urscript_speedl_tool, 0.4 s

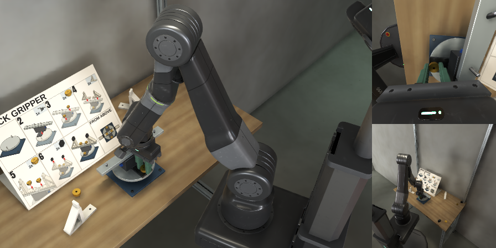R -130 1057 853, 0 100 0, -81 0 58, 24. Base. Camera 1131, 0 71 70, 100 0 0

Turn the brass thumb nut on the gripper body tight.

speedl(in_tool([-0.002, 0.000, 0.000, 0.00, 0.00, 0.01]), a=5)
rq_move(174)
set_base([0.000, 0.000, 0.000])
